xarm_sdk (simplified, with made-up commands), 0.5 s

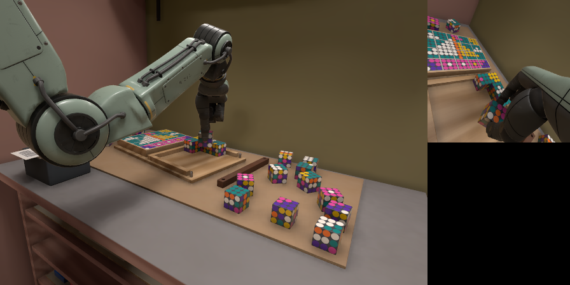R 622 -180 114, 0 -1 -100, 98 18 0, 20, tips 20 29 148, 20 82 150, 8 54 75, -13 52 67. Base. Camera -70 -377 296, 93 23 -28, 25 -97 4
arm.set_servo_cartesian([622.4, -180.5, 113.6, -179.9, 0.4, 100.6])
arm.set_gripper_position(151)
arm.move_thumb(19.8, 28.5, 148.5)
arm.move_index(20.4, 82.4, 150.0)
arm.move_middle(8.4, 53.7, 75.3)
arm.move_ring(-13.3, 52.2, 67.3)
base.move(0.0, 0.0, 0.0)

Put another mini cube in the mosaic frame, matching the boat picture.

arm.set_servo_cartesian([648.1, -137.7, 113.8, -179.8, 0.2, 122.4])
arm.set_gripper_position(39)
arm.move_thumb(20.6, 41.2, 145.4)
arm.move_index(22.1, 69.5, 147.0)
arm.move_middle(8.4, 53.6, 75.9)
arm.move_ring(-13.3, 51.4, 67.4)
